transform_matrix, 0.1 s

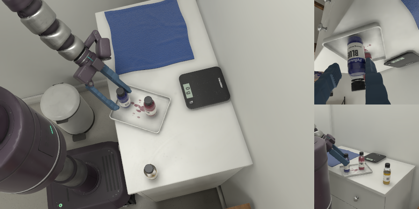R 421 116 84, 54 -48 -70, 67 74 1, 62. Camera 500 -338 1041, 2 37 -93, 97 -22 -7
matrix: -0.509 0.674 0.535 0.421 0.474 0.738 -0.480 0.116 -0.718 0.010 -0.695 0.084; gripper: 0.062

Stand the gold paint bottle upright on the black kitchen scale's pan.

matrix: -0.505 0.681 0.530 0.421 0.478 0.732 -0.485 0.121 -0.719 0.008 -0.695 0.129
